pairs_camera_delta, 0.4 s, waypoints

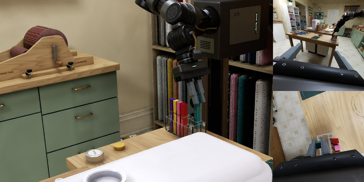R 200 28 1280, 25 96 -8, -87 19 -46, 15. L 738 -210 1623, -55 33 -77, -81 3 59, 110. Camera 534, -5 -96 -29

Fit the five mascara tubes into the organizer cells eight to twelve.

R: position x=+0 y=+11 z=+3 grip=-15 | L: position x=+0 y=+0 z=+0
